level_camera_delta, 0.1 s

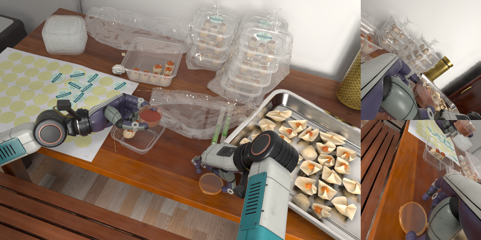R 124 714 437, 0 100 0, -77 0 64, 37, tips 15 9 114, 15 86 115, 6 36 86, -9 31 78, -19 32 71. L -36 594 529, 94 0 -33, -33 0 -94, 20, tips 15 -19 122, 14 -75 123, 7 -32 70, -8 -28 65, -17 -31 57. Camera 733, 5 75 66, 100 -7 0

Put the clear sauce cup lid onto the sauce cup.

R500511500500500500501t500499501i500500501m500500500r500499500l500500500 L500500500500500500485t502485497i502517498m500500500r500500499l500500501
